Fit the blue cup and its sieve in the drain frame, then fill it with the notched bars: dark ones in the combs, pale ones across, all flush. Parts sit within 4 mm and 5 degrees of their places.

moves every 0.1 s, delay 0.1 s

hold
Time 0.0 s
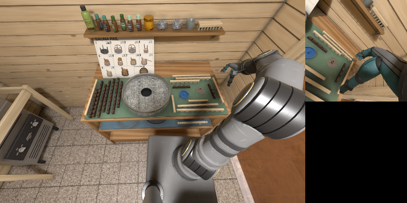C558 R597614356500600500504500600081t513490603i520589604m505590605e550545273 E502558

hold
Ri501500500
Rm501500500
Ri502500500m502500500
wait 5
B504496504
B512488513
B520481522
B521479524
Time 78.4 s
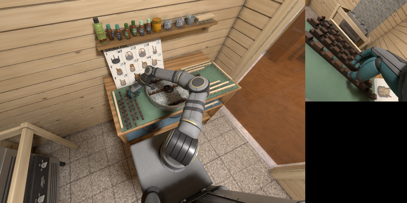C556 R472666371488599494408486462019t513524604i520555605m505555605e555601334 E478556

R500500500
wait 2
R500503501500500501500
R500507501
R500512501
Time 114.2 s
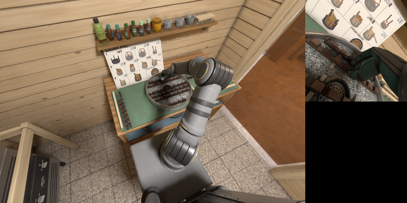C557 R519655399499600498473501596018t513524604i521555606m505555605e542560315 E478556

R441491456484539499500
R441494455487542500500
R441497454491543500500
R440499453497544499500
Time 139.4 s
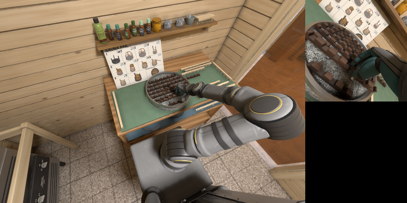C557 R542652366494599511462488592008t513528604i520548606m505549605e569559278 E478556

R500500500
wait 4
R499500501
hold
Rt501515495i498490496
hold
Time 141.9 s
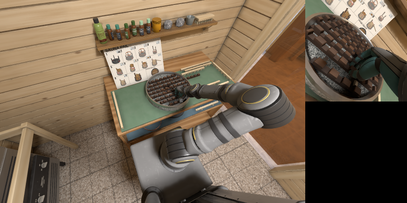C556 R546662369495600504465494593008t512528604i521548605m505549605e572563288 E478556

hold
hold
Rt502512496i498493497m500496498
Rt501504499i499498499m500499499
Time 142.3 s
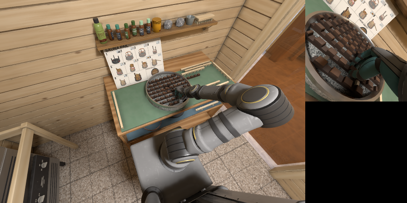C557 R542660366495600504465494594008t512528604i521548605m505549604e568560286 E478556

Rt500499500i500501500m500501500
Rt500498500m500501500
Rt500498500i500501500m500502500
Rt500498500i500502500m500503500
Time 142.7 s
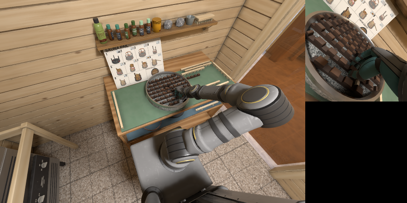C557 R542660366495600504465494594011t512526604i521550606m505550604e568560286 E478556

Rt500497500i500503500m500504500
Rt500498500m500504501
Rt500499500m500504501
hold
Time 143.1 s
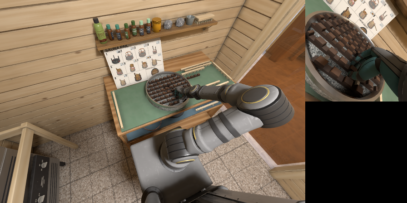C556 R546664369495600504464494593016t512524604i521552606m505552604e573564289 E478556

Rm499504501
hold
R500499501m500501500
R500497501
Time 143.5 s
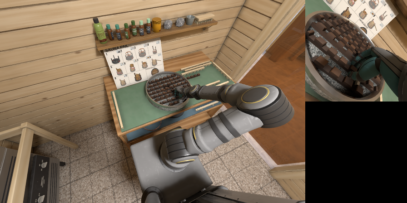C557 R542660366495600504465494594018t512523604i521553606m504555605e569560286 E478556

R500495501
R500492501
R499487500i500501500m500499500
R499478500i500503500
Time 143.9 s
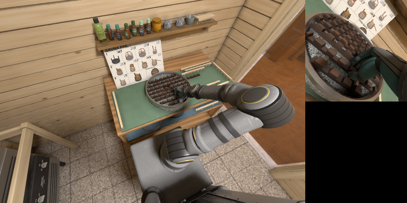C557 R542659366495600504465494594018t512523604i521553606m505555605e568560285 E478556

R500470500m501500500
R500470501
R500475501t501500500m501501501
hold
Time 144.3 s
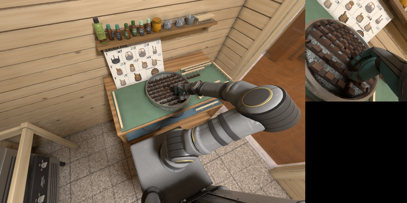C557 R542652366495600504465494594019t512523604i521555606m505555605e565556281 E478556

R499492500
hold
R500499500
hold
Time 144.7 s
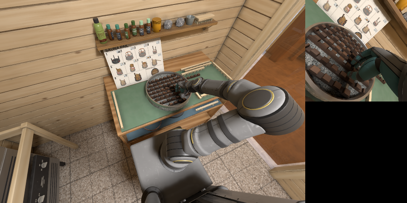C557 R542648366495600504465494594020t513523604i521556606m506556606e563554279 E478556

hold
B500496500
B500484500
B500471500
B500465500
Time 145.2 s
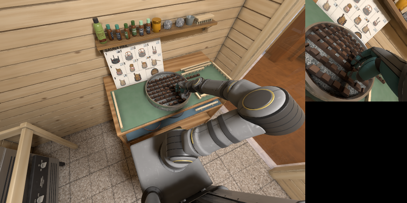C557 R543647366495600505465494594020t513523604i521556606m506556606e565554280 E478556

B500472500
B500486500
hold
hold
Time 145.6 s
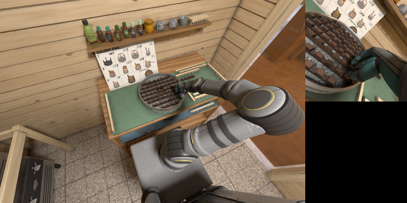C556 R545651371494600504465494594020t513523604i521556606m506556606e565558284 E478556

hold
hold
R503498506
R506496514
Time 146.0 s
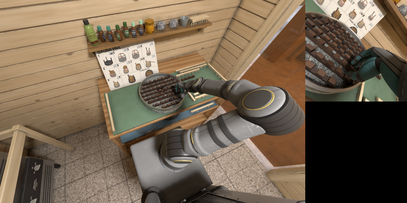C556 R545651371495600504465494594020t513523604i521556606m506556606e566558284 E478556

R514494530
R522494547500499499500
R530496564501499499500
R536498576
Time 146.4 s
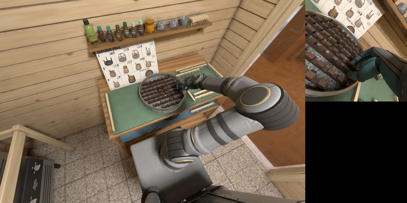C556 R549650378495600504465494594020t513523604i521556606m506556606e567559289 E478556

R540500583501499498500
R541504585501499498500
R539511582502499498500
R536521575502499498500
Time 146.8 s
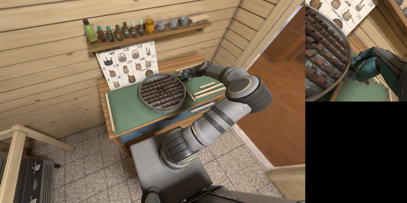C556 R560649401495600505464494593020t513523604i521556606m506556606e570570306 E478556

R529530560
R522536544
R514537527
R508533515501500499500
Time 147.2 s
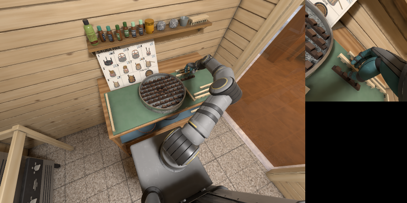C556 R570656421496600506462493592020t513523604i521556606m506556606e569589322 E478556

R504526507
R502518503
hold
hold
